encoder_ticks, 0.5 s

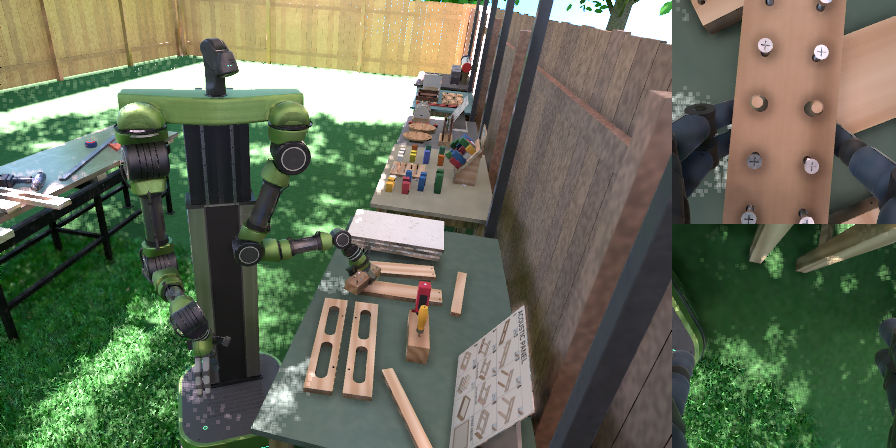R joints -15 -6 106 21 -115 33, 424 -92 805, 33 9 -94, 92 -27 29, 126, tips 0 -75 146, 12 74 147, -12 74 147. L joints 89 -29 126 19 -57 114, 73 530 844, -30 32 -90, 79 61 -5, 53, tips 0 35 145, 12 -36 147, -12 -36 147. Torso joints 648. Base. Camera 1468 -78 1867, -84 29 -46, 30 95 6
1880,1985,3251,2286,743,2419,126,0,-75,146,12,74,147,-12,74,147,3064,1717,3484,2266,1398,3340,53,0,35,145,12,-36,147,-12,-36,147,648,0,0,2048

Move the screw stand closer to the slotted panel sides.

1880,1985,3251,2286,743,2419,126,0,-75,146,12,74,147,-12,74,147,3121,1589,3510,2117,1541,3555,38,0,4,135,12,-7,139,-12,-7,139,648,0,0,2048
